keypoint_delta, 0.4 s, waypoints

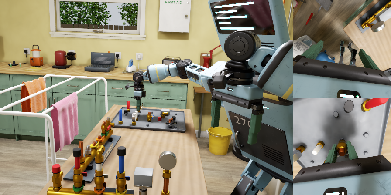R -37 492 1648, 0 100 0, 11 0 99, 30. L 224 233 611, 0 100 0, -50 0 87, 110. Base. Camera 556, 1 25 97, 100 -4 0

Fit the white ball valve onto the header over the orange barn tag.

R500484500501499512499499488 L501499500498500500498501500 B500500500
